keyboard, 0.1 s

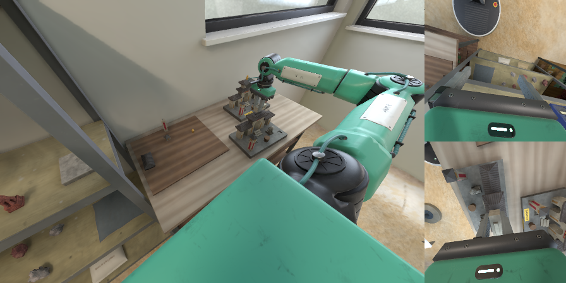R 235 431 621, 0 100 0, -55 0 84, 23. L -383 255 -65, 0 100 0, -75 0 -66, 110. Base. Head -41 48. Camera 1477, 0 75 67, 100 0 0

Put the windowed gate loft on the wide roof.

R> f2 x23
